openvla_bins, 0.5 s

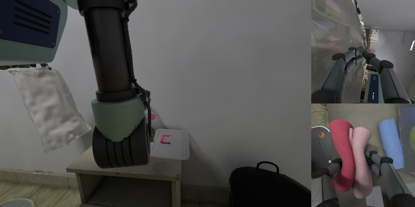R -149 175 680, -37 86 36, 23 -29 93, 36, tips 0 -47 145, 12 6 149, -12 7 149. L -470 -147 662, 98 20 3, 20 -95 -24, 0, tips 0 5 147, 12 -6 148, -12 -6 148. Base. Camera 388, -6 -97 -23

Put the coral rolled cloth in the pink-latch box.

120 47 125 127 120 149 33 128 136 128 128 121 125 128 120 124 128 128 128 128 128 128 0 128 128 128 128 128 128 128 128 128 128 128 128
